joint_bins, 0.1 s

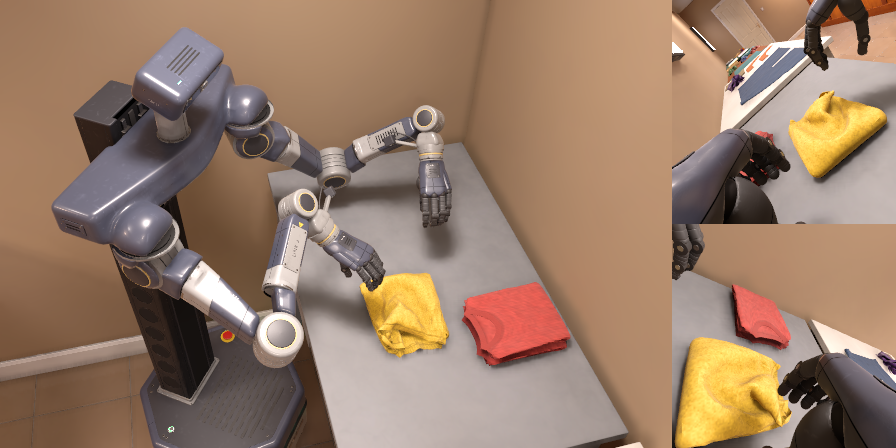R joints 2 72 -81 107 26 -108 87, 435 58 964, 18 0 -98, 98 1 18, 53, tips 15 13 125, 21 81 126, 4 81 125, -13 82 122, -28 84 110. L joints 46 51 -23 76 73 -107 -60, 515 302 963, 9 -19 -98, -42 88 -21, 53, tips 15 -13 124, 21 -81 126, 4 -81 125, -13 -82 121, -28 -84 110. Torso joints 546. Base. Camera 743 -876 2180, -25 64 -73, 93 37 0

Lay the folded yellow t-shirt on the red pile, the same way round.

117 125 126 118 122 123 138 147 128 128 128 128 128 128 128 128 128 128 128 128 128 128 128 123 126 126 124 129 130 123 146 128 128 128 128 128 128 128 128 128 128 128 128 128 127 127 128 128 128 128
